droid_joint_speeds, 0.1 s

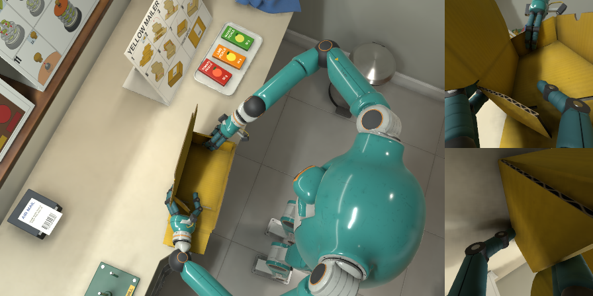R joints 59 61 -66 112 51 -41 -17, 498 -109 841, 45 48 -75, -12 87 48, 13, tips 0 -13 144, 12 16 145, -12 18 146. L joints 26 34 -18 87 110 -51 -18, 498 99 852, 32 -92 -20, -85 -19 -49, 68, tips 0 39 145, 12 -51 146, -12 -42 146. Torso joints 473. Base. Camera 362 451 2390, 5 -34 -94, -92 -37 9

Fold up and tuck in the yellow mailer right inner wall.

[0.14, 0.00, 0.00, 0.12, -0.03, -0.31, 0.07, 1.00, 0.000, 0.018, -0.005, 0.000, 0.000, 0.000, 0.000, -0.015, -0.003, -0.01, 0.00, 0.00, 0.00, 0.00, 0.00, 0.00, 0.44, 0.000, 0.000, 0.000, 0.000, 0.000, 0.000, 0.000, 0.000, 0.000, 0.002, 0.000, 0.000, 0.00]
